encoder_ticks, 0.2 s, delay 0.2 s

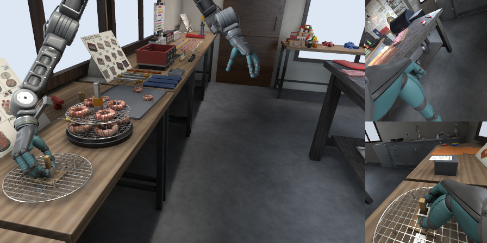R joints -4 30 33 43 90 -27 -24, 384 -692 898, 52 31 -80, 50 -87 -1, 25, tips 15 26 124, 24 66 126, 6 67 125, -10 40 66. L joints 33 18 -53 94 8 -78 53, 562 45 1103, 0 0 -100, -100 0 0, 96, tips 15 12 123, 21 -106 124, 4 -106 125, -13 -107 122. Torso joints 637. Base. Camera 1097 -947 1368, -58 70 -42, 75 66 5
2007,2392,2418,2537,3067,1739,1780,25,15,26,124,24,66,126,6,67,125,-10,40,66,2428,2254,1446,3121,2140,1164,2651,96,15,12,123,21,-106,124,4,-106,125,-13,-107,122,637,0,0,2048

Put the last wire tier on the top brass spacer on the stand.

2007,2392,2419,2537,3068,1739,1779,8,15,37,122,24,60,124,6,62,124,-10,40,64,2428,2254,1446,3121,2140,1164,2651,96,15,12,123,21,-106,124,4,-106,125,-13,-107,122,637,0,0,2048
